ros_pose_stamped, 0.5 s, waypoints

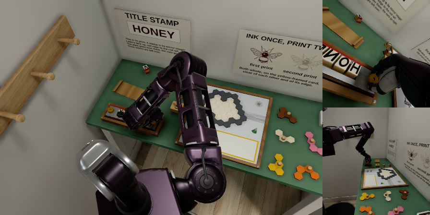R 450 -102 40, 0 0 -100, 65 -76 0, 21, tips 13 21 105, 20 54 105, 5 55 105, -9 36 48, -19 35 43. Base. Camera -107 -69 980, 54 -7 -84, -29 -95 -10
pose: {position: {x: 0.4498, y: -0.1019, z: 0.0403}, orientation: {x: -0.938, y: -0.346, z: -0.001, w: 0.001}}
gripper: {position: 0.0207}
thumb: {thumb_x: 0.0131, thumb_y: 0.0215, thumb_z: 0.1047}
index: {index_x: 0.0201, index_y: 0.0543, index_z: 0.1052}
middle: {middle_x: 0.0054, middle_y: 0.0552, middle_z: 0.1052}
ring: {ring_x: -0.0085, ring_y: 0.0358, ring_z: 0.0478}
little: {little_x: -0.0186, little_y: 0.0347, little_z: 0.0432}
base: {forward: 0.0000, left: 0.0000, turn_left: 0.000}

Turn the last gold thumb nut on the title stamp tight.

pose: {position: {x: 0.4491, y: -0.1022, z: 0.0406}, orientation: {x: -0.737, y: -0.676, z: 0.004, w: 0.002}}
gripper: {position: 0.0279}
thumb: {thumb_x: 0.0131, thumb_y: 0.0186, thumb_z: 0.1047}
index: {index_x: 0.0200, index_y: 0.0592, index_z: 0.1052}
middle: {middle_x: 0.0054, middle_y: 0.0593, middle_z: 0.1052}
ring: {ring_x: -0.0085, ring_y: 0.0348, ring_z: 0.0480}
little: {little_x: -0.0185, little_y: 0.0347, little_z: 0.0426}
base: {forward: 0.0001, left: 0.0002, turn_left: 0.000}
